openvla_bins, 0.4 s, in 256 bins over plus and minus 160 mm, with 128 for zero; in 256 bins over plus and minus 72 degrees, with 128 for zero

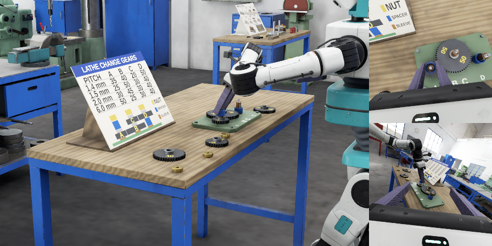R 420 -201 2303, -90 18 -40, -44 -44 78, 128. L 133 -50 2152, -41 77 48, 55 -21 81, 33. Base. Camera 1441, 0 -97 -26

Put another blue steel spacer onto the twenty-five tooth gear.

128 128 128 128 128 128 255 128 132 129 128 129 128 0 128 128 128
